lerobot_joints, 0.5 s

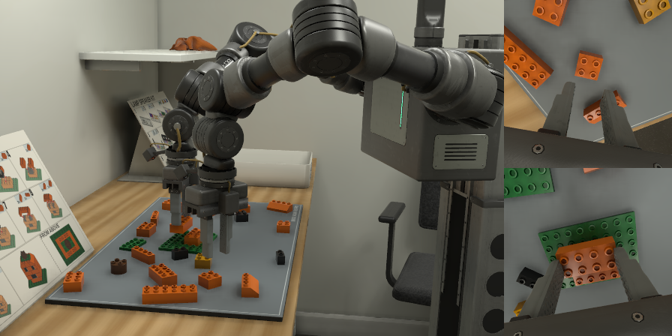R joints 104 -9 -128 64 -58 30 10, 600 -13 855, 0 0 -100, -39 -92 1, 57. L joints 110 27 -127 98 -61 14 -79, 550 250 866, 0 0 -100, -85 -53 0, 30. Torso joints 665. Base. Camera 668 1331 1242, -16 -97 -20, -99 16 2
{"right_j1.pos": 104.2, "right_j2.pos": -9.3, "right_j3.pos": -128.4, "right_j4.pos": 64.0, "right_j5.pos": -58.1, "right_j6.pos": 29.7, "right_j7.pos": 9.9, "right_grip.pos": 51, "left_j1.pos": 110.1, "left_j2.pos": 27.0, "left_j3.pos": -126.9, "left_j4.pos": 97.7, "left_j5.pos": -60.6, "left_j6.pos": 13.9, "left_j7.pos": -79.5, "left_grip.pos": 27, "t1.pos": 664.9, "forward.pos": 0.0, "left.pos": 0.0, "turn_left.pos": 0.0}

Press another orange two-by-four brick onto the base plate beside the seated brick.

{"right_j1.pos": 100.6, "right_j2.pos": -8.7, "right_j3.pos": -126.0, "right_j4.pos": 62.8, "right_j5.pos": -60.2, "right_j6.pos": 25.9, "right_j7.pos": 8.0, "right_grip.pos": 42, "left_j1.pos": 110.1, "left_j2.pos": 26.9, "left_j3.pos": -126.9, "left_j4.pos": 97.7, "left_j5.pos": -60.6, "left_j6.pos": 13.9, "left_j7.pos": -79.5, "left_grip.pos": 27, "t1.pos": 665.1, "forward.pos": 0.0, "left.pos": 0.0, "turn_left.pos": 0.0}
